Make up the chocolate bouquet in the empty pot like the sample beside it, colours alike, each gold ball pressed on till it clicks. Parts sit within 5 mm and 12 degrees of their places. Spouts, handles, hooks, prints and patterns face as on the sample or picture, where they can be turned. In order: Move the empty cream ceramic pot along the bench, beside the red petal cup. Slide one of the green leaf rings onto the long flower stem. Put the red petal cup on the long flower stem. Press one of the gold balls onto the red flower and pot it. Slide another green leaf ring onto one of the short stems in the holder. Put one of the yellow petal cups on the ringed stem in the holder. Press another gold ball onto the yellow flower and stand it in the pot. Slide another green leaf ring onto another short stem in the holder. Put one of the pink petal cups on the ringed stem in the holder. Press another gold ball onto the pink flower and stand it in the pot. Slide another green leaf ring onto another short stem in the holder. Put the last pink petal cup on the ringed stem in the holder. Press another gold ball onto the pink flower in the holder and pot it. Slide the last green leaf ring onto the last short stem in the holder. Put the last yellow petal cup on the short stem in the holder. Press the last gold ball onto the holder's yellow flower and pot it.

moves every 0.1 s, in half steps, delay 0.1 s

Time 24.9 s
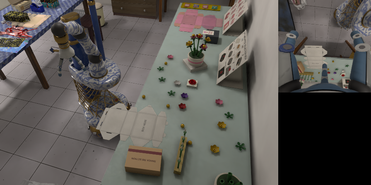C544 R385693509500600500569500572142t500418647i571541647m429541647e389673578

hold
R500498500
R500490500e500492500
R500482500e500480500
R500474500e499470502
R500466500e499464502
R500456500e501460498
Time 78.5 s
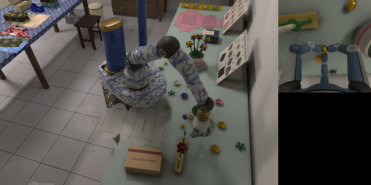C544 R566748420500600499581501558016t500483632i513508633m486507633e522624451

R457420448500518500500t500512491i483489485m518491485
R448428440500522500500
R443436437502522501500t500513490i482489483m519490484
R440440432502522501500
R441446430500524500500t500514490i481488482m520489483
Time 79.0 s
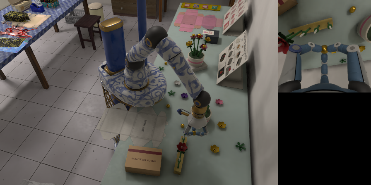C544 R553727407500600499590500544016t500484632i513508633m486507633e509615454

R439454429500526500500
R440468434500524500500
R453484448499518502500
R469498466499512502500
R486502483
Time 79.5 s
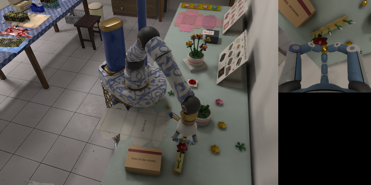C544 R538717390500600500597500524016t500484632i513508633m486507633e501614451

hold
hold
hold
hold
R502512501
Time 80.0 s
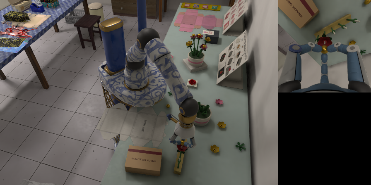C544 R536717388500600499598500522016t500484632i513508633m486507633e501615450

R502524501
R502526501
R500520500
R500518500
R500518500
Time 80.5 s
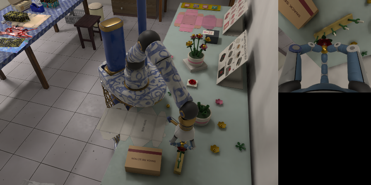C544 R536722388500600499598500522016t500484632i513508633m486507633e502617448

R502518501
R502520501
R500518500
R500522500
R500522500
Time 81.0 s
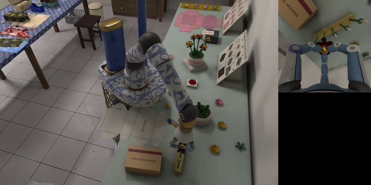C544 R537725387500600499598500522016t500483632i514508632m486508632e502618447

R500520500
R500512500
R499502502
R499490502
R500478500
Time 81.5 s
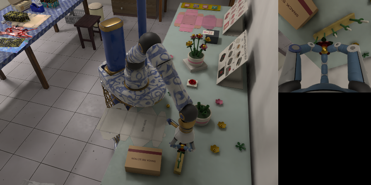C544 R537725387500600499598501522016t500483631i514508632m486507632e502618447

R500462500t500513491i482489485m518490485
R500454500t500510494i485491489m515492489
R500446500
R500442500502500501500
R498450499
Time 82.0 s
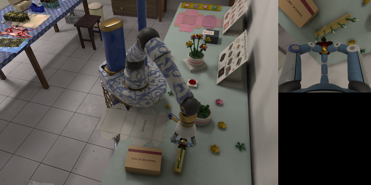C544 R537714388500600499598500522016t500483632i513508632m486507632e501615450

R498466499
R500484500t500511493i485491488m516492488
hold
hold
hold
R515494505
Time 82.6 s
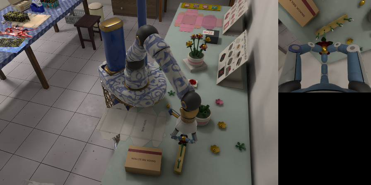C544 R537708387499600500598501522016t500483632i513508632m486507632e500613453

R535488511
R562480523500498500500
R580472536
R580466555
R569464572500498500500
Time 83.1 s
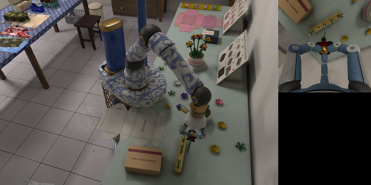C544 R549704392499600500597501523016t500483632i513508632m486507632e505613454

R555470588
R549476596
R544480603500498500500
R540480603t500512492i484490486
R537482604t500513491i482489484m518490485
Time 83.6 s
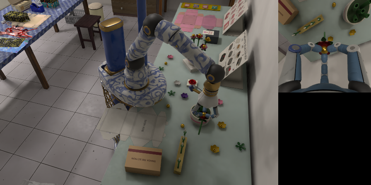C544 R565697415499600499597501524016t500483632i513508632m486507632e508607467

R534484605503498499500t500515489i480488482m520489483
R532484606t500515490
R530488605502498501500
R528498604
R526508599
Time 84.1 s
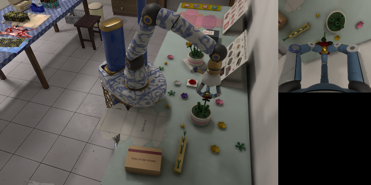C544 R574692443499600499597501525016t500483632i513508632m486507632e507602479

R519510576
R511508549502498501500
R505506522
R502502505
R500500500501500498500
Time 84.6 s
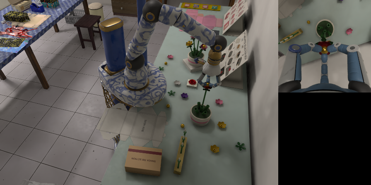C544 R579694460499600500596501526016t500483632i513508632m486507632e508601484

hold
hold
R501508498499500502500
R501516498
R501520498
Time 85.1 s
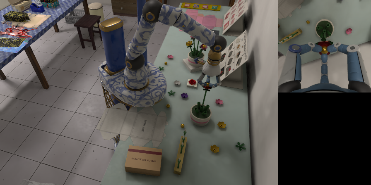C544 R579695460499600500596501526016t500483632i513508632m486507632e508601484

R500518500
R500516500
R500518500
R500526500
R500532500
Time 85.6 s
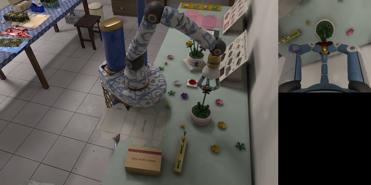C544 R579700460499600500596501526016t500483632i513508632m486507632e510602483

R500528500
R500520500t500511492i484491487m516492488
R499512502t500504498i494497497m506497497
Rt500499500i501500500m499500500
Rt500498500i501501500m499501500
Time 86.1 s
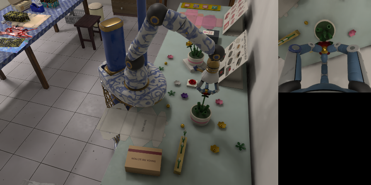C544 R579707460499600500596501526016t500483632i513508633m486507632e513603481

Rt500497500i502501500m498501500
Rt500497500i503502500m497502500
Rt500497500i504502500m497502500
hold
hold
